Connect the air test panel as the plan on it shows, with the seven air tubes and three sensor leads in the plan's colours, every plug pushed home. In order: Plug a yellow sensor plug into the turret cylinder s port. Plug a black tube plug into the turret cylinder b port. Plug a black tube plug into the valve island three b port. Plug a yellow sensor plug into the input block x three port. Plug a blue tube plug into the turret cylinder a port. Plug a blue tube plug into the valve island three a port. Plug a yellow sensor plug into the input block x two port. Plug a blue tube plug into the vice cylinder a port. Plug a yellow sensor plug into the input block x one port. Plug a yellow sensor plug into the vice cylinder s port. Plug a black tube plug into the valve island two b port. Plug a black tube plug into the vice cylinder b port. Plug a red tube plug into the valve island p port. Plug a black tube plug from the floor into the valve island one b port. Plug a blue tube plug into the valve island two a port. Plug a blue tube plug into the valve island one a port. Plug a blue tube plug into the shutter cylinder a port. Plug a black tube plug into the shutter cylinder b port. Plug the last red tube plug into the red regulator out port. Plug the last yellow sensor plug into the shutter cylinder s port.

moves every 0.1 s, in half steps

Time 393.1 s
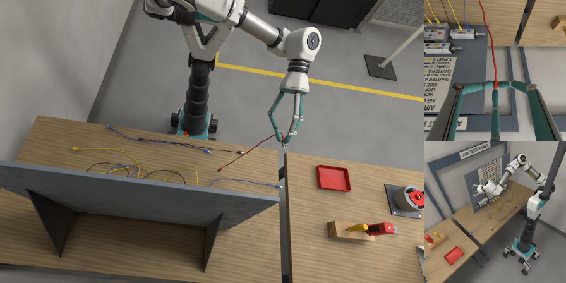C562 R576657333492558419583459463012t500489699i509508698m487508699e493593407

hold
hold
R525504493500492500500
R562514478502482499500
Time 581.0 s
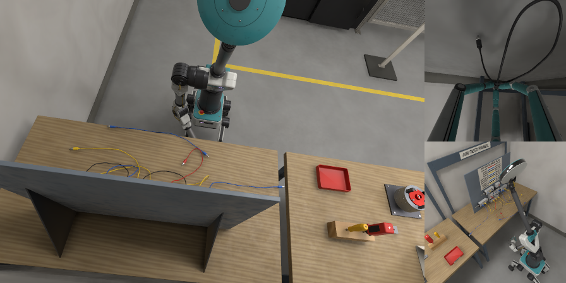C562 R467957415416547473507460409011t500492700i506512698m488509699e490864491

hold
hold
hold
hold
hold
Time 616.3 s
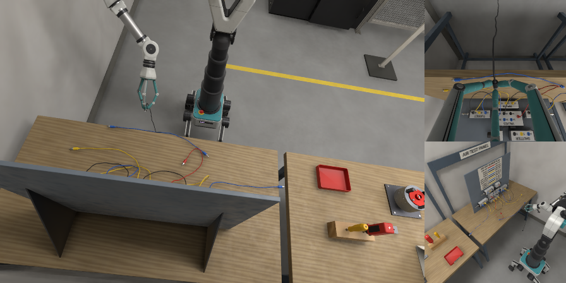C562 R446772430493570429583464457013t500488701i509507698m486508700e400668533

hold
hold
hold
hold
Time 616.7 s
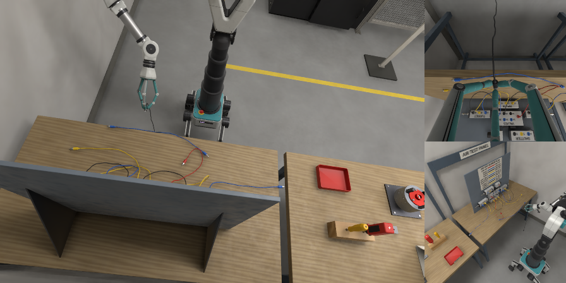C562 R446772430493570429583464457013t500488701i509507698m486508700e400668533

hold
hold
hold
hold
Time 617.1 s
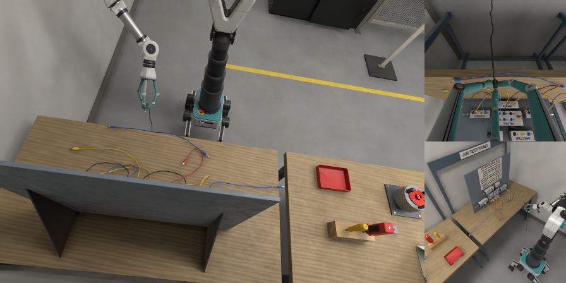C562 R446772430493570429583464457013t500488701i509507698m486508700e400668533

hold
hold
hold
hold
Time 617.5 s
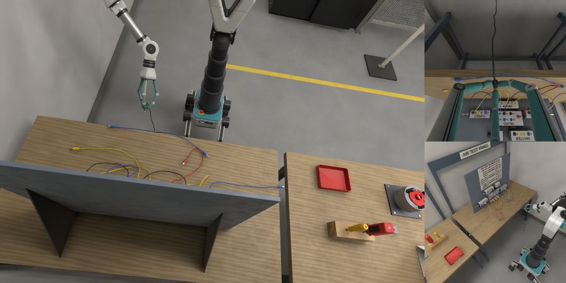C562 R446772430493570429583464457013t500488701i509507698m486508700e400668533

hold
hold
hold
hold
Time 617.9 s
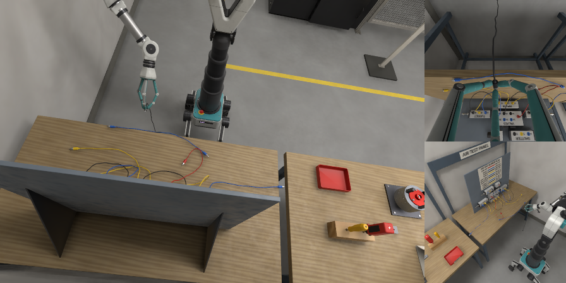C562 R446772430493570429583464457013t500488701i509507698m486508700e400668533

hold
hold
hold
hold
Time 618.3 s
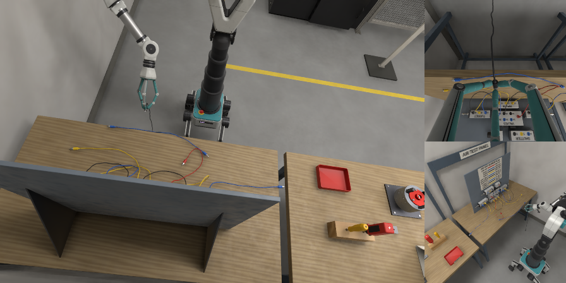C562 R446772430493570429583464457013t500488701i509507698m486508700e400668533

hold
hold
hold
hold
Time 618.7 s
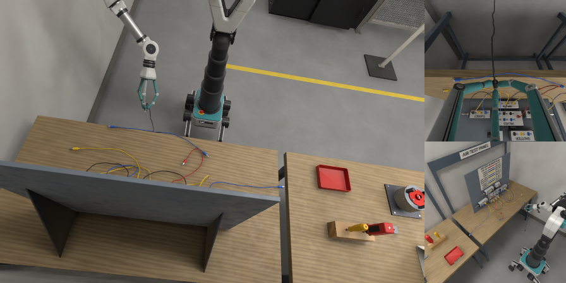C562 R446772430493570429583464457013t500488701i509507698m486508700e400668533

hold
hold
hold
hold
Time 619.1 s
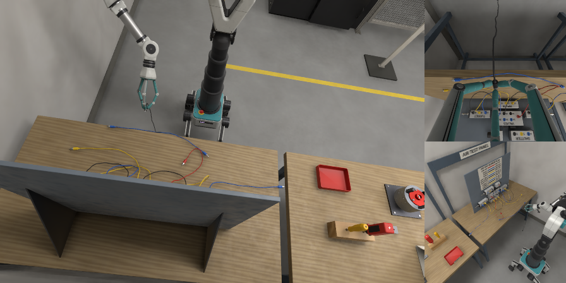C562 R446772430493570429583464457013t500488701i509507698m486508700e400668533

hold
hold
hold
hold
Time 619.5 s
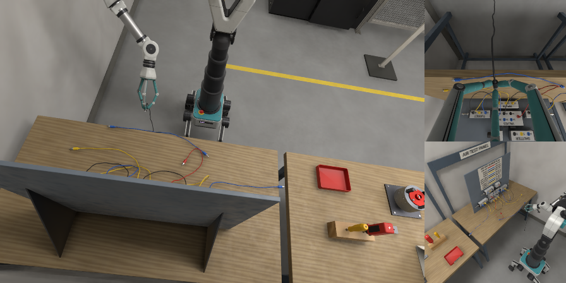C562 R446772430493570429583464457013t500488701i509507698m486508700e400668533

hold
hold
hold
hold
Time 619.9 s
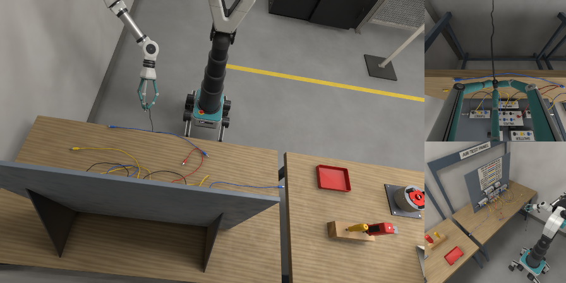C562 R446772430493570429583464457013t500488701i509507698m486508700e400668533

hold
hold
hold
hold
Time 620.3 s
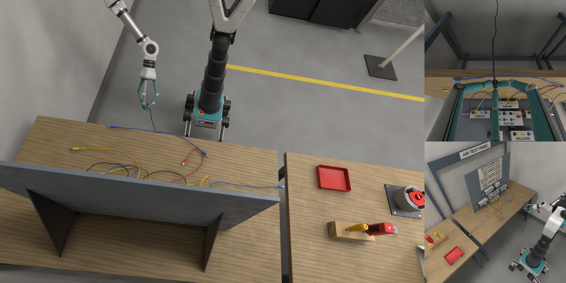C562 R446772430493570429583464457013t500488701i509507698m486508700e400668533

hold
hold
hold
hold
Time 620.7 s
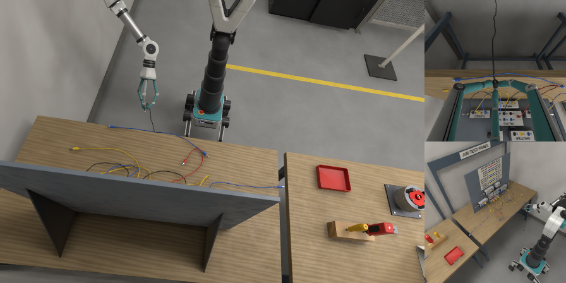C562 R446772430493570429583464457013t500488701i509507698m486508700e400668533

hold
R496486501498498501500
R490474503498496501500
R481454505498494501500
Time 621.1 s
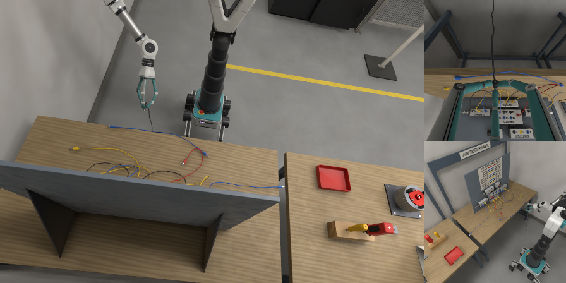C562 R445769430494569428583464458013t500488701i509507698m486508700e399666533

R473440506498492501500
R460420507498490501500
R452404507496486499500
R446392507496484499500
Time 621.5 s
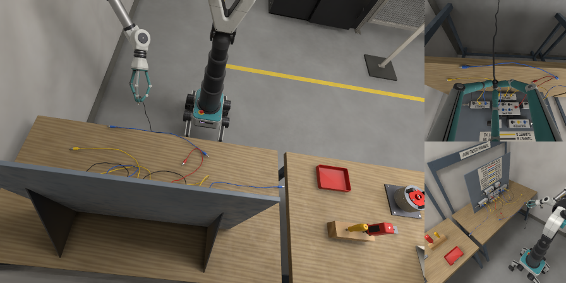C562 R438755431499567426586463465013t500488701i509507698m486508700e398647533

R445390510496484499500
R453404509498486501500
R461420509498490501500e526426553
R469434507498490501500e521460560
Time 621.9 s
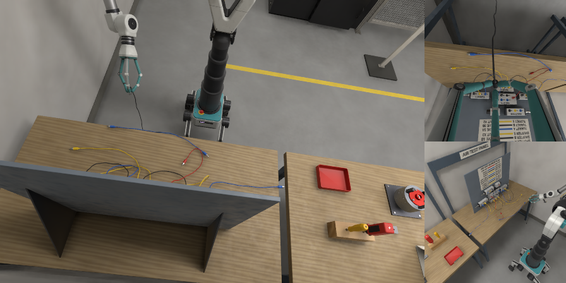C562 R430741432504566425588463471013t500488701i509507698m486508700e403625539

R472440504498492499500e517494580
R476452505498494501500e512530594
R485466504e507562598
R492476502500498500500e506576586
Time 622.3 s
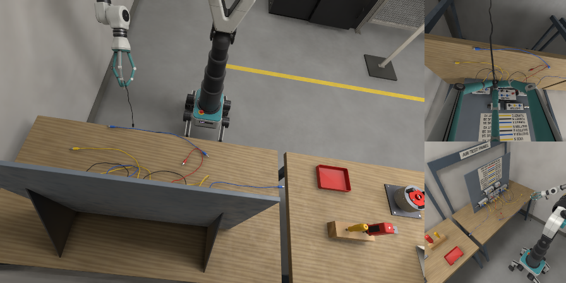C562 R424732433506565425589462475013t500488701i509507698m486508700e406625553

R498480499500496500500e506552557
R498478499e508568556
R495476497498498501500e508562556
R487478499e509562552
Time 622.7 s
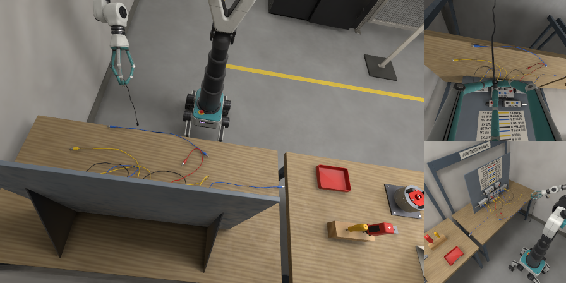C562 R424728433509565424590462478013t500488701i509507698m486508700e407633562

R486480502501500502500e508548543
R496478499500496500500e507532531
R498478499
R494472500500496500500
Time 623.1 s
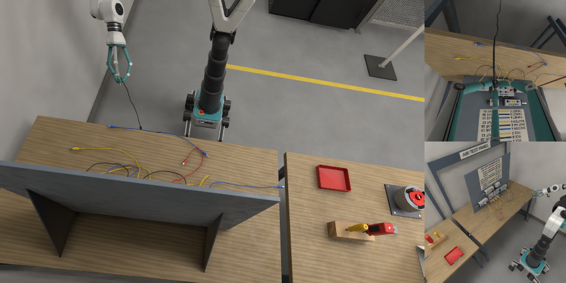C562 R422725433510565424590462479013t500488701i509507698m486508700e408638568

R478448502498494501500
R460416505496488501500
R448392507496486499500
R444384508494484500500
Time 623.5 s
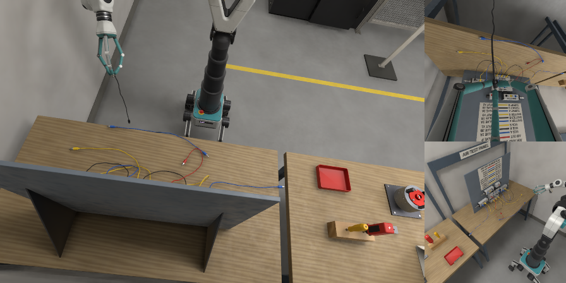C562 R415711434515563424591461485013t500488701i509507698m486508700e412643575

R444382508493484498500e511538524
R442382508494482500500e503532510
R442380508495484497500e495526495
R440382507496484499500
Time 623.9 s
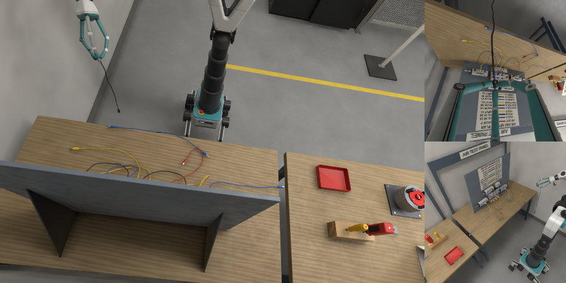C562 R405691436523561424592460496013t500488701i509507698m486508700e413647578

R441384506496484499500
R441384506496484499500
R441384506496484499500
R444386508495484497500e474502447
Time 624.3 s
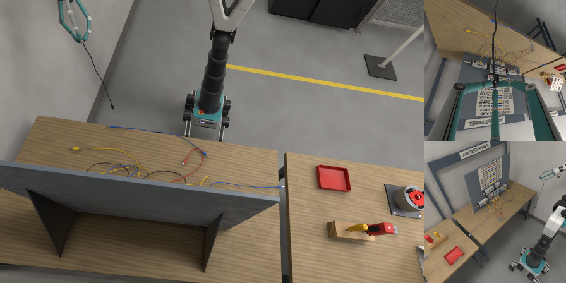C562 R394671437531559425591460506013t500488701i509507698m486508700e410647573

R448394507495486497500e474500445
R454404505497486497500e472504437
R460414505498488499500
R466426504498490501500
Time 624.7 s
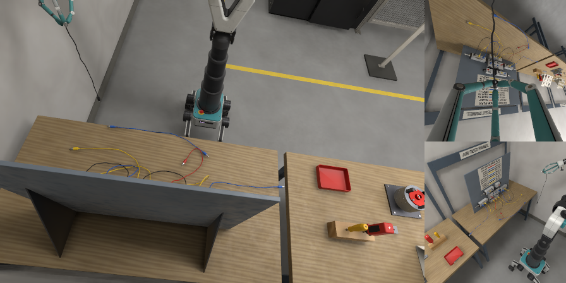C562 R386655438538557427590458514013t500488701i509507698m486508700e405647563

R472440504498492501500
R478450504498494501500
R486464502498496499500
R492472502
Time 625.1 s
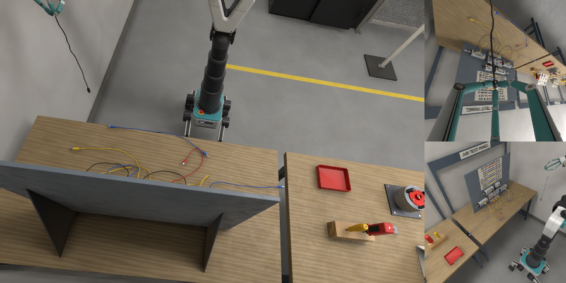C562 R382648439540556427589458518013t500488701i509507698m486508700e403646556

R496482501
R501490502
hold
hold
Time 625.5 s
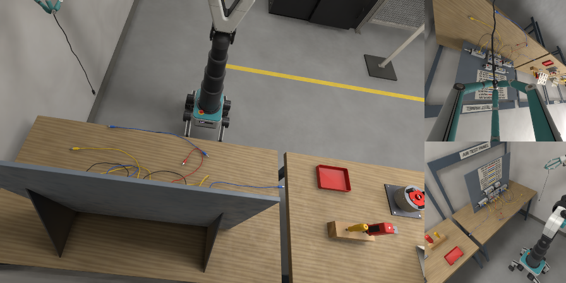C562 R381646439541555427589458518013t500488701i509507698m486508700e403646555

hold
hold
hold
R507498502
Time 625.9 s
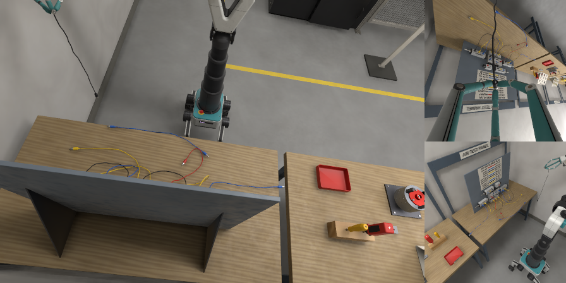C562 R381646439541555427589458518013t500488701i509507698m486508700e403646555

hold
hold
R504496501
hold
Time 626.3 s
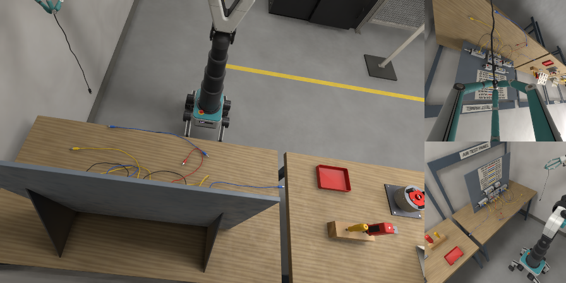C562 R382646439541555427589458518013t500488701i509507698m486508700e403646555

hold
hold
hold
hold
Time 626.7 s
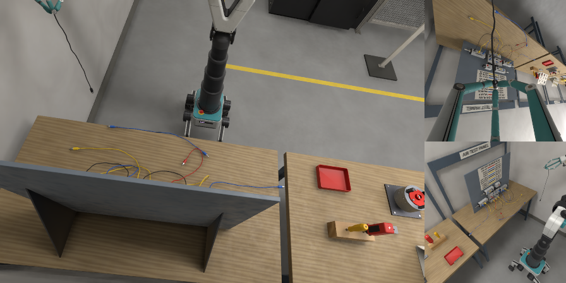C562 R382646439541555427589458518013t500488701i509507698m486508700e403646555

hold
hold
hold
hold
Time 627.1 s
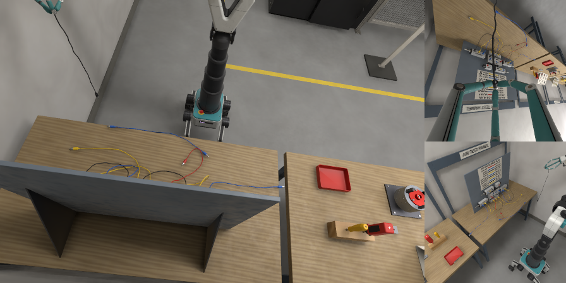C562 R382646439541555427589458518013t500488701i509507698m486508700e403646555

hold
hold
hold
hold
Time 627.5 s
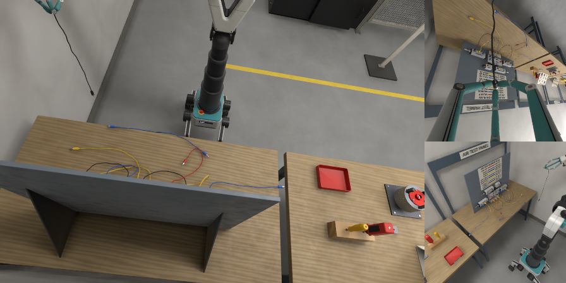C562 R382646439541555427589458518013t500488701i509507698m486508700e403646555

hold
hold
B506498500
B518495500
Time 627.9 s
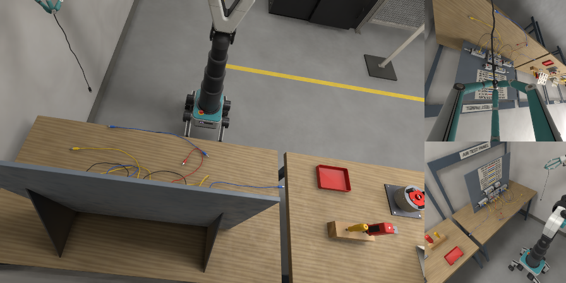C562 R382646439541555427589458518013t500488701i509507698m486508700e402646555

B531491500
B542488501
B551485501
B557483500
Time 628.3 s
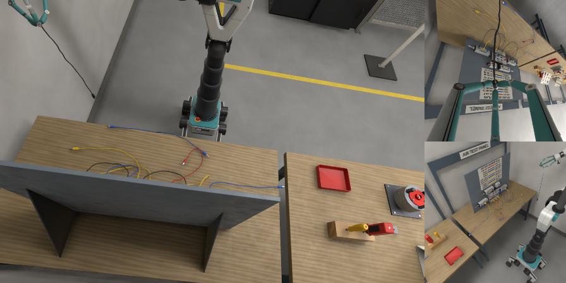C562 R374646419541555427589458518013t500488701i509507698m486508700e396646538

B560482500
B558483501
B553485501
B545488501
